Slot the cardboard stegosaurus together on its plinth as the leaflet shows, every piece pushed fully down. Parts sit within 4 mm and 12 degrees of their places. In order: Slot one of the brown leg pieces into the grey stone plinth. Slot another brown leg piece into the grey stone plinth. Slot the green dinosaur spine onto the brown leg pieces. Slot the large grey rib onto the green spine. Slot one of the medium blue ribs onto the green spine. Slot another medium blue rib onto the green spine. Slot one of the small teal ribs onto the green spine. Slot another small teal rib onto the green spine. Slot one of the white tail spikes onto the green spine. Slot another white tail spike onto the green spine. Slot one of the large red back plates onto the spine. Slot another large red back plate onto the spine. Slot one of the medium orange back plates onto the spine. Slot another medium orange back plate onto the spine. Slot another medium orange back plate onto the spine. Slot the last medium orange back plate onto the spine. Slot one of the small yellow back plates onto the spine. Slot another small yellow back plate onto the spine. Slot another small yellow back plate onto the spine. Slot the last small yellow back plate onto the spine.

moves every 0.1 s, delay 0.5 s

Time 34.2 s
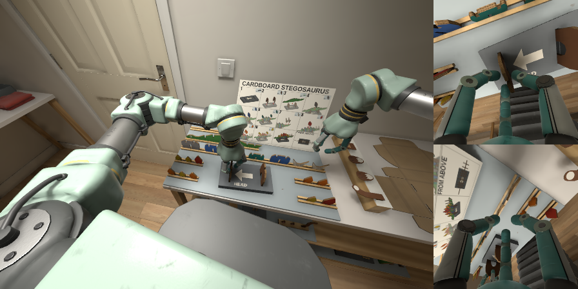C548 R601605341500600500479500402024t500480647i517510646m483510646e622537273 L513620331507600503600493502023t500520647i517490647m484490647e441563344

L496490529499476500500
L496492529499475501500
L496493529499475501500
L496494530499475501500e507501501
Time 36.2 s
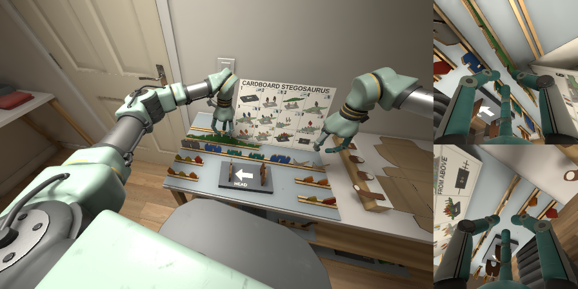C548 R601604341500600500479500402024t500480647i517510646m483510646e622537273 L507620378499600500524500597024t500520647i517490647m483490646e445563344

hold
hold
hold
L500498500t500495500i496503500m504502500
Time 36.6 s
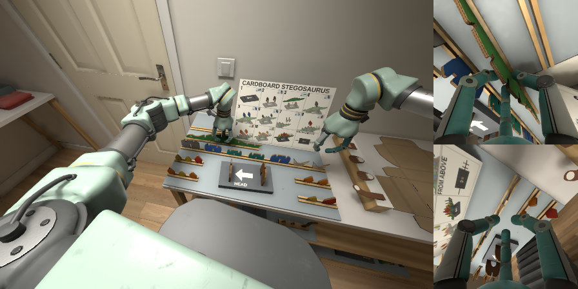C548 R601604341500600500479500402024t500480647i517510646m483510646e622537273 L507631378500600500521500598024t500520647i517490647m483490646e446570342

L500498501
Lt500495500i496503500m504502500
Lt500495500i495503500m504503500
Lt500495500i495503500m504503500
Lt500495500m504503500
Lt500495497i493504496m506504496
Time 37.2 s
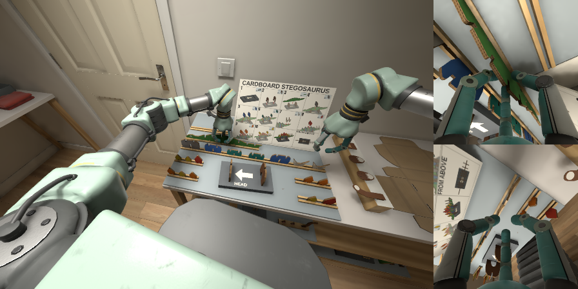C548 R601604341500600500479500402024t500480647i517510646m483510646e622537273 L507632378500600500521500598021t500518647i516491647m484491647e446571342

Lt500486492i482511487m518510488
Lt500479486i475516479m525515480
Li481514484m519513485
L499497498t500479486i480515483m519514484
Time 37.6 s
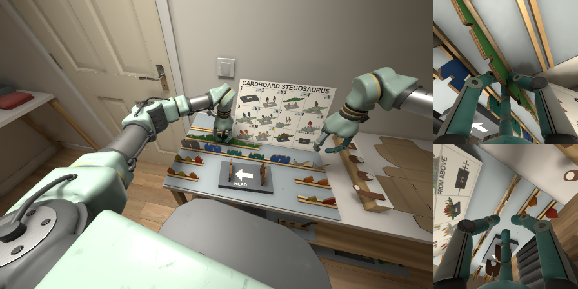C548 R601604341500600500479500402024t500480647i517510646m483510646e621537273 L507632379500600500521500598010t500513647i511493647m488493647e446571342

L499493498t500477485i479516481m520516482
L499485499t500477484i478517480m521516481
L500476498t500476484i478518479m522517480e504490502
L502465493501499500500
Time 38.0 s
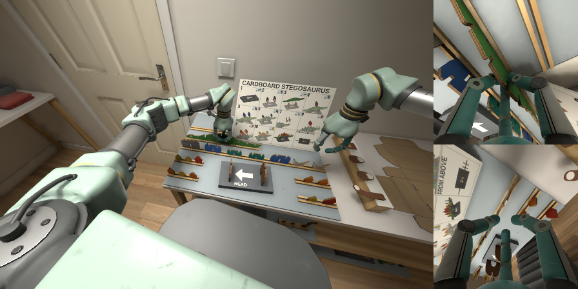C548 R601604341500600500479500402024t500480647i517510646m483510646e621537273 L507632379500600500521500598002t500511646i505495644m494495644e446571342

L506456486i478519479m522518480
L512454473500498500500t500476483
L518458459
L524465447499498501500
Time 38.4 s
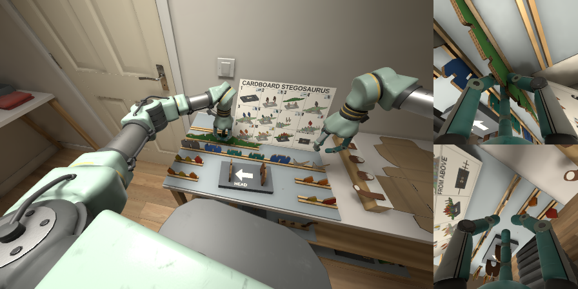C548 R601604341500600500479500402024t500480647i517510646m483510646e622537273 L507629379500600500521500598001t500510645i505495644m494495644e446570343

L527471441500497501500
L529477438t500474482i478520478m522519479
L529480437499497500500
L529484436
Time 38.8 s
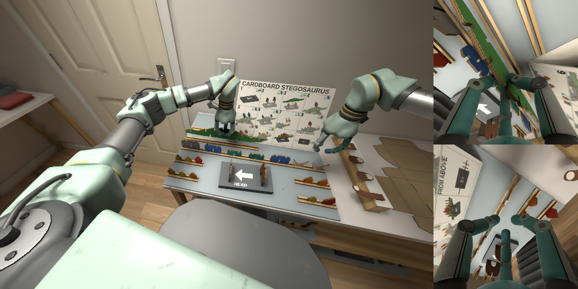C548 R601604341500600500479500402024t500480647i517510646m483510646e622537273 L510617374500600501520499598001t500511645i505495644m494495644e445564344

L528487437499497500500
L526492443
L522497451m521519480
L514504467
